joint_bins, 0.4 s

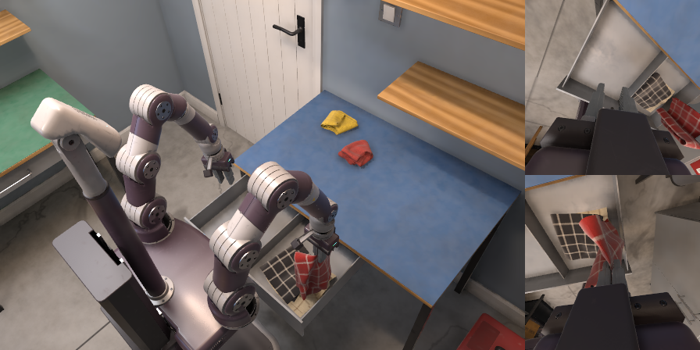R joints 6 16 20 118 -4 31 -2, 360 -229 877, -8 -3 -100, -1 -100 3, 6. L joints 9 16 10 129 19 23 -1, 366 206 894, 8 -12 -99, 42 -90 14, 30. Torso joints 640. Base. Camera -162 -658 2066, 41 51 -76, 71 -70 -9

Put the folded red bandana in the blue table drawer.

135 136 135 127 125 115 124 11 128 128 128 128 128 128 128 81 128 128 128 128
